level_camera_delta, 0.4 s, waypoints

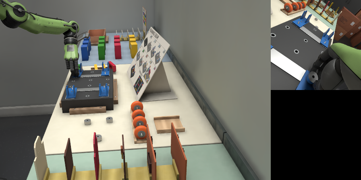R -305 485 1363, 0 100 -1, 10 -1 -100, 9, tips 6 33 122, 23 60 125, 5 54 123, -10 43 55. Base. Camera 566, -1 39 92, 100 3 0

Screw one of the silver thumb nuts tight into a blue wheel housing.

R505498501500506500492t520531486i497478490m501490495r500499501 B500500500
